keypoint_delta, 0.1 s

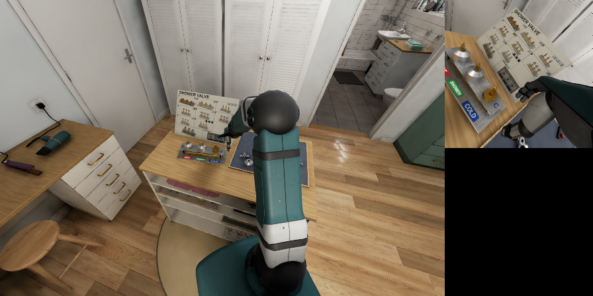R 26 635 669, -5 100 1, -9 -1 100, 64, tips 15 7 125, 24 86 125, 6 86 125. Base. Head -16 46. Camera 775, 0 71 71, 100 0 0

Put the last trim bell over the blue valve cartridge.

R572503480483500495508501504t500499500i500501500m500500500
